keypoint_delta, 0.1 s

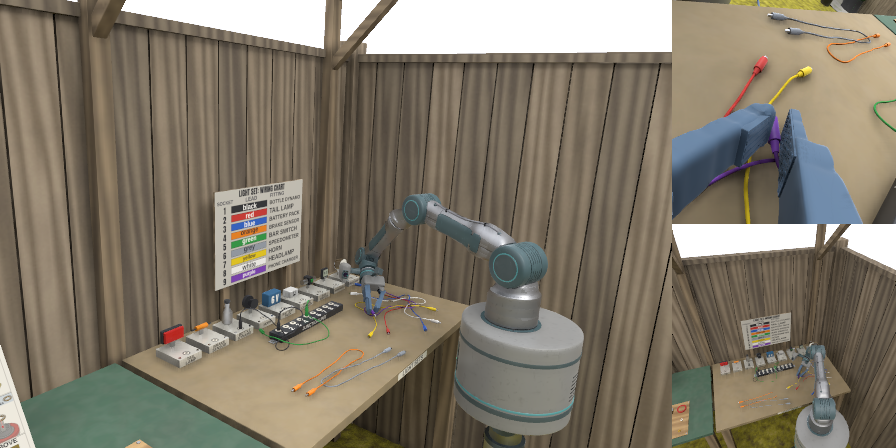R 165 737 1753, 5 53 -85, -98 -14 -14, 10. Base. Camera 1619, 1 23 97, 100 -5 0

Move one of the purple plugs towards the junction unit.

R500529504495473485504475488 B500500500
